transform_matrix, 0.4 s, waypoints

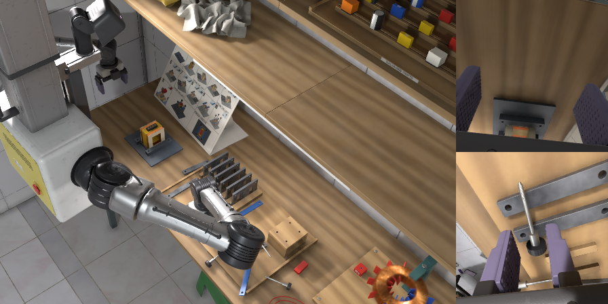R 324 -285 61, 0 0 -100, 97 -23 0, 29. L 440 403 148, 0 0 -100, 100 -6 0, 94. Base. Camera -344 -1048 1544, 47 47 -74, 73 -68 3
right matrix: 0.233 0.972 0.003 0.324 0.972 -0.233 -0.001 -0.285 0.000 0.003 -1.000 0.061; gripper: 0.029
left matrix: 0.060 0.998 0.000 0.440 0.998 -0.060 0.000 0.403 0.000 0.000 -1.000 0.148; gripper: 0.094
base: 0.000 0.000 0.000

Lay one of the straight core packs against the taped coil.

right matrix: 0.227 0.974 0.000 0.324 0.974 -0.227 0.001 -0.284 0.001 0.000 -1.000 0.029
left matrix: 0.060 0.998 0.000 0.440 0.998 -0.060 0.000 0.403 0.000 0.000 -1.000 0.149
